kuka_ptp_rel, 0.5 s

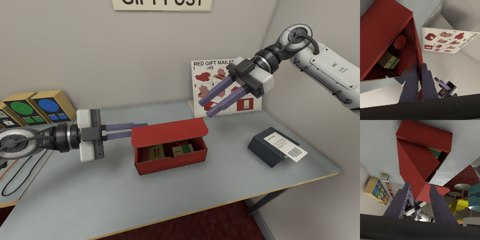R joints 81 56 -58 96 -53 83 -57, 453 -143 217, -4 76 -65, -98 -15 -11, 45. L joints 75 69 -83 124 -59 20 -90, 457 64 152, 36 -88 -31, 70 4 71, 8. Torso joints 253. Base. Head -9 40. Camera 154 -13 432, 76 -11 -64, -15 -99 0

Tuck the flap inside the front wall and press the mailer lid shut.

R: PTP_REL {A1 9.47, A2 -21.32, A3 -8.61, A4 -14.81, A5 1.37, A6 9.25, A7 22.88}
L: PTP_REL {A1 1.11, A2 0.03, A3 -1.12, A4 0.01, A5 0.64, A6 -0.25, A7 -0.38}
L: GRIP(3.9)
